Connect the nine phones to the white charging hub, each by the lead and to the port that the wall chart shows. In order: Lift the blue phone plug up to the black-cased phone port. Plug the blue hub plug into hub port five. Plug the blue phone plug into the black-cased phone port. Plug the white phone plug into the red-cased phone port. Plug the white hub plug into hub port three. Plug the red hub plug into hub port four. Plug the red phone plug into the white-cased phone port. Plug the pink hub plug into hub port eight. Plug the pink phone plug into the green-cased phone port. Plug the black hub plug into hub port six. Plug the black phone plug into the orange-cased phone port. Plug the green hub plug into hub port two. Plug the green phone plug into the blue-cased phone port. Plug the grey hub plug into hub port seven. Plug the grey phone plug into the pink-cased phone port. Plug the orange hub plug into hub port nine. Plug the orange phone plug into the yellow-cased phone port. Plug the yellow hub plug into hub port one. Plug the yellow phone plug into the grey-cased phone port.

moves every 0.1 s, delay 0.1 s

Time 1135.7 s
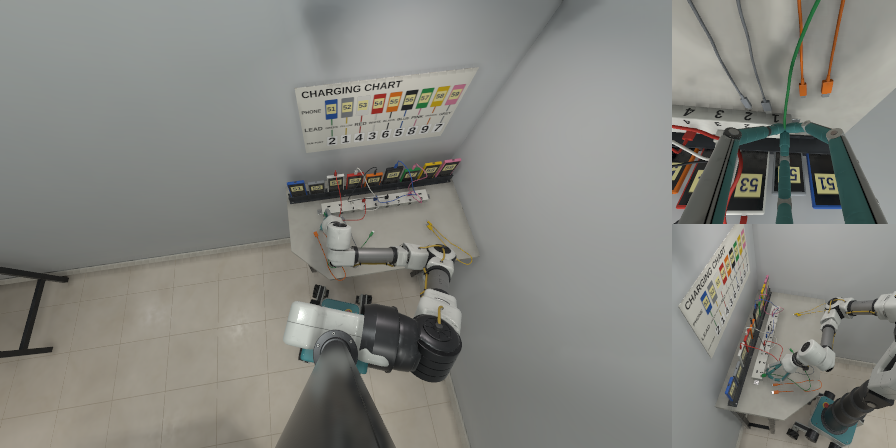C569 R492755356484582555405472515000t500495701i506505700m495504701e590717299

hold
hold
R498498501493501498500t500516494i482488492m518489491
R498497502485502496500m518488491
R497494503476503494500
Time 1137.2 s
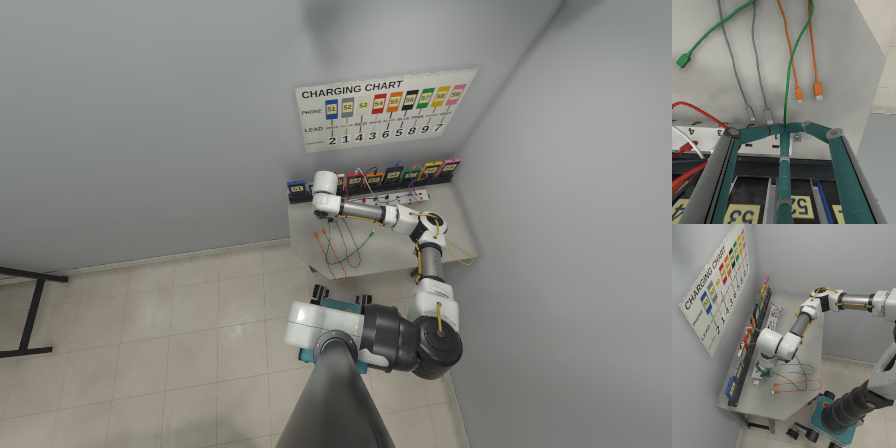C569 R492753359499600508405496531000t500495700i506505700m496504701e577696320

R499499502520500504500
R499499500520500505500
R499499498519500504500
R498493499509500502500
R499487501497500499500t500516494
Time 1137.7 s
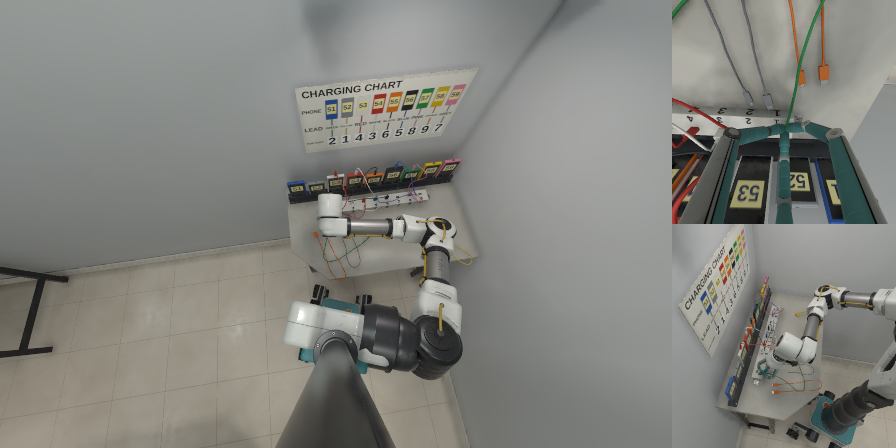C569 R492752362493593536406482528000t500496700i506505700m496503700e584698317

R501481506486502497500
R506481508481505497500
R514484510480509497500
R520488511482512498500e500478510
R524494512487512498500e509476507
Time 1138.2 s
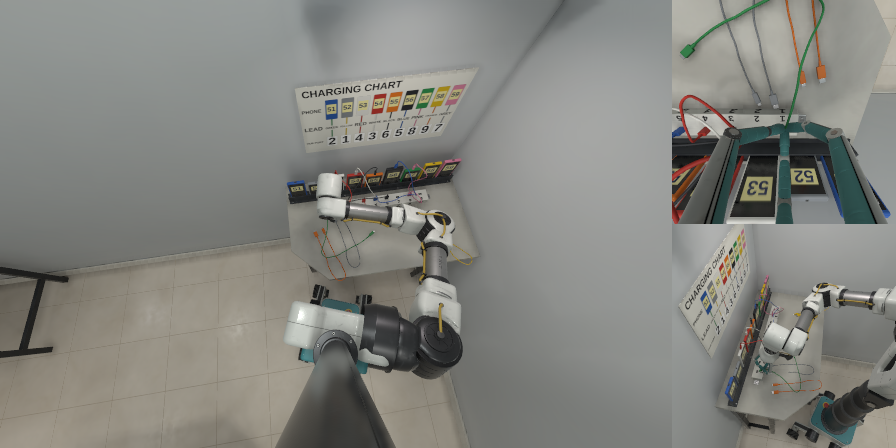C569 R495746363498599516407492537000t500496700i506505700m496503700e581693320

R524499513491511499500e512480504
R521502511494509499500
R517503509495507500500
R510501505
R505500502499502500500
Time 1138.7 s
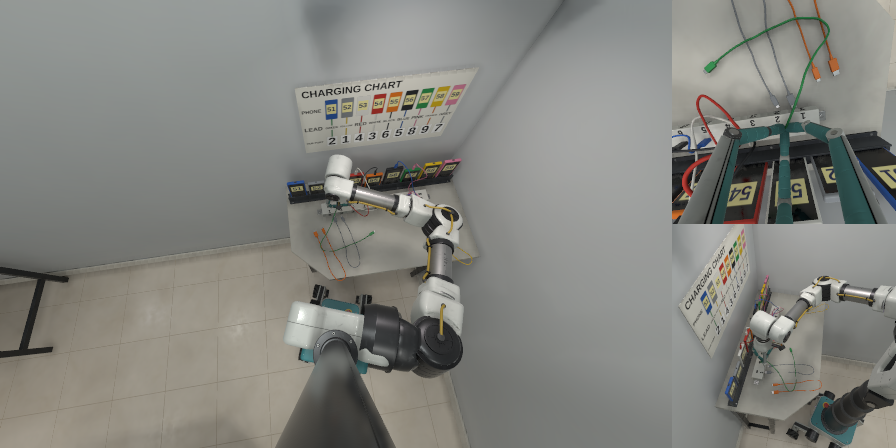C569 R505746368500600504414498550000t500496700i506505700m496504700e584686322

hold
hold
hold
R498502500500501500500
R499505501500502500500
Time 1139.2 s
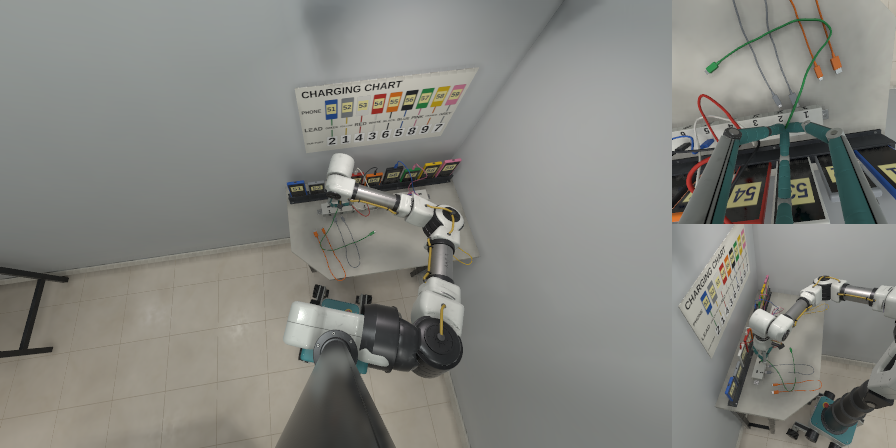C569 R505746368500600504414498551000t500496700i506505700m496504700e585686322

R499508501500503500500
R499508502
R498506504500502500500
R498504506
R498502508
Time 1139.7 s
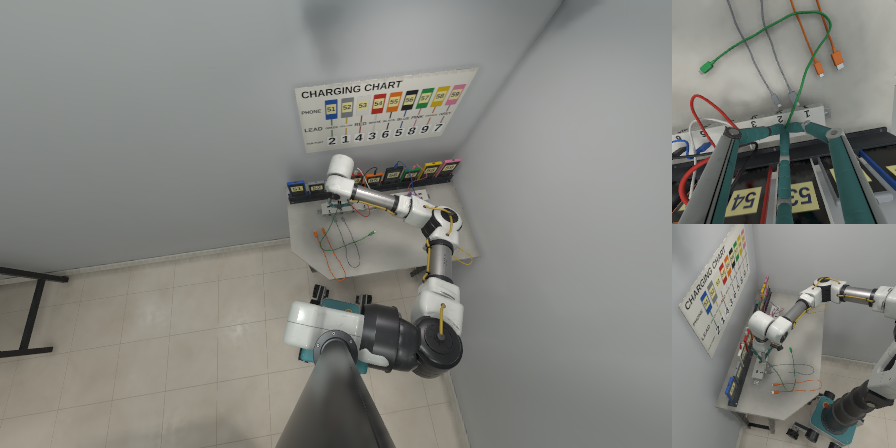C569 R505750369500600503416498554000t500496700i506505700m496504700e584688321

R499501509
R499499509
R498498508
R498498505
hold
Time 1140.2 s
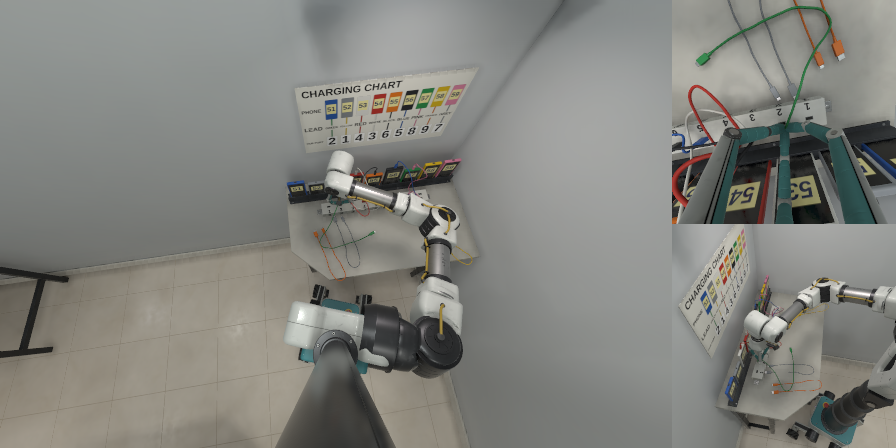C569 R505750373500600503416498555000t500496700i506505700m496504700e582688322

hold
hold
hold
hold
R500497493
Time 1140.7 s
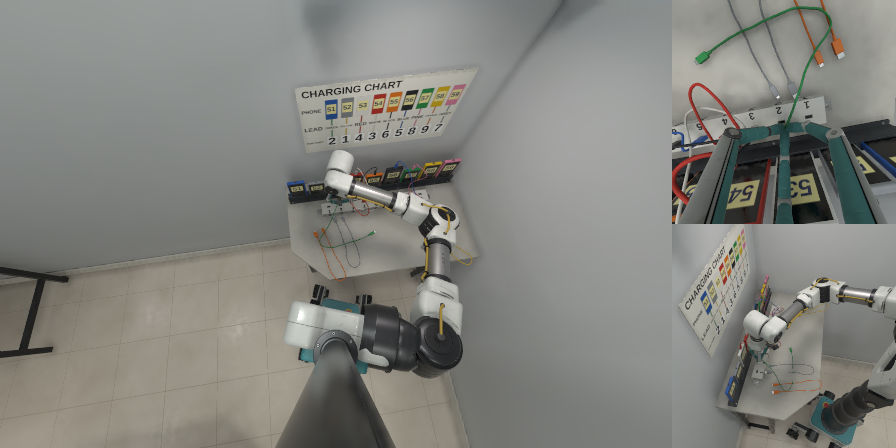C569 R505750374500600503416498555000t500496700i506505700m496504700e582687322

R501496486
R502496477
R502498473
R503502470
R503505472
